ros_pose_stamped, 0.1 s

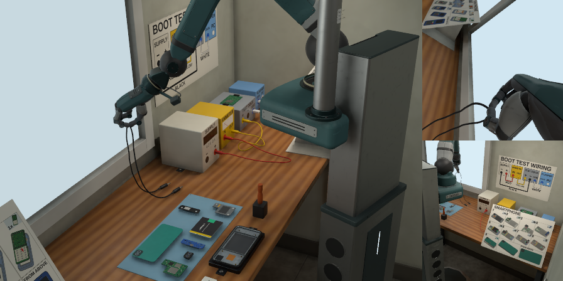R 442 417 1103, 33 -2 -94, 38 92 12, 0, tips 18 39 107, 19 50 107, 7 45 63. Base. Camera -764 1199 1755, 66 -61 -45, -69 -72 -4
pose: {position: {x: 0.4422, y: 0.4174, z: 1.1034}, orientation: {x: 0.202, y: 0.965, z: 0.027, w: 0.166}}
gripper: {position: 0.0000}
thumb: {thumb_x: 0.0176, thumb_y: 0.0388, thumb_z: 0.1070}
index: {index_x: 0.0193, index_y: 0.0502, index_z: 0.1075}
middle: {middle_x: 0.0067, middle_y: 0.0447, middle_z: 0.0629}
base: {forward: 0.0000, left: 0.0000, turn_left: 0.000}

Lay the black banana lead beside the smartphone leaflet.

pose: {position: {x: 0.4496, y: 0.3570, z: 1.1327}, orientation: {x: 0.244, y: 0.955, z: 0.020, w: 0.166}}
thumb: {thumb_x: 0.0201, thumb_y: 0.0558, thumb_z: 0.0953}
index: {index_x: 0.0228, index_y: 0.0360, index_z: 0.0970}
middle: {middle_x: 0.0066, middle_y: 0.0446, middle_z: 0.0631}
